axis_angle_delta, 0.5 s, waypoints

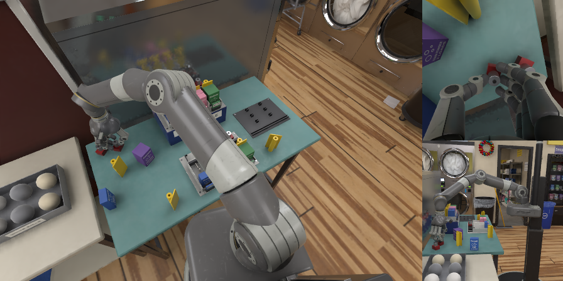R 628 437 914, 1 5 -100, 23 97 5, 20, tips 0 -20 175, 30 15 177, 0 24 178, -30 18 177. Base. Head -14 56. Camera 9 139 1704, 54 -14 -83, -25 -97 0

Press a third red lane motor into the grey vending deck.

position: -0.1 0.0 1.6; gripper: 0.5; thumb: 0.0 0.6 -0.2; index: 0.0 -0.1 0.0; middle: 0.0 -0.8 -0.2; ring: 0.0 -0.1 0.0
base: 0.0 0.0 0.0
